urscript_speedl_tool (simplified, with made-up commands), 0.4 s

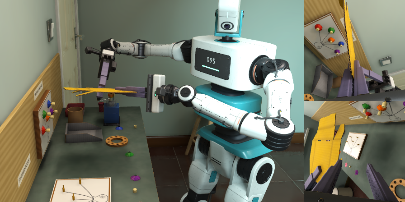R -192 416 1329, -3 50 -87, -23 84 49, 61. L -109 380 1206, -91 7 40, 3 -97 25, 1. Base. Camera 657, 1 33 94, 100 -2 0

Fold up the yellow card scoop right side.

right: speedl(in_tool([-0.007, 0.022, 0.014, 0.01, 0.01, 0.00]), a=5)
right: rq_move(134)
left: speedl(in_tool([0.001, 0.000, -0.002, 0.00, 0.00, 0.00]), a=5)
left: rq_move(254)
set_base([0.000, 0.000, 0.000])
